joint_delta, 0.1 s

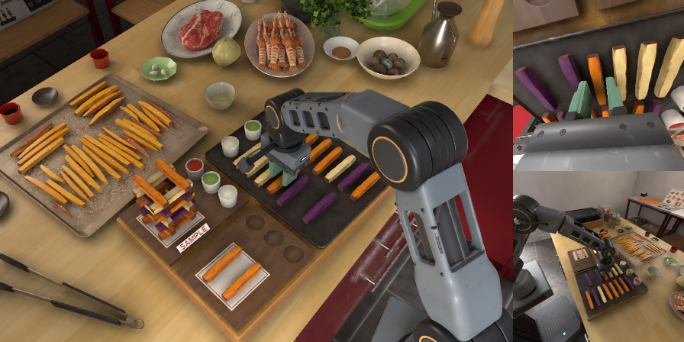R joints 29 32 95 1 53 -105, 485 -234 82, 0 1 -100, 97 -26 0, 26. Torso joints 535. Camera 196 384 930, 31 -54 -78, -87 -49 -1

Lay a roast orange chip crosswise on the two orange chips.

R499504503497491501500
